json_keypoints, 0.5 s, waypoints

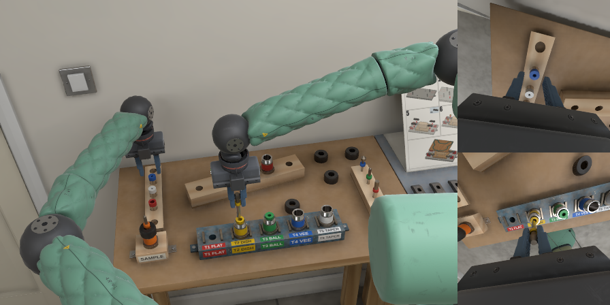R 699 70 154, 0 -1 -100, -20 -98 0, 15. L 1007 241 66, 0 -1 -100, -20 -98 1, 38. Base. Camera -167 324 1041, 75 -21 -63, -32 -95 -7
{"right": {"points": [698.8, 70.8, 273.8, 702.8, 87.3, 153.7, 695.6, 53.0, 153.9]}, "left": {"points": [1007.6, 241.7, 185.5, 1001.3, 212.4, 65.7, 1013.1, 269.6, 65.4]}, "base": [0.0, 0.0, 0.000]}

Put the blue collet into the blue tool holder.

{"right": {"points": [698.7, 69.2, 274.2, 701.1, 78.3, 154.1, 697.0, 58.7, 154.2]}, "left": {"points": [1007.7, 239.9, 185.2, 1001.4, 210.6, 65.4, 1013.1, 267.8, 65.0]}}
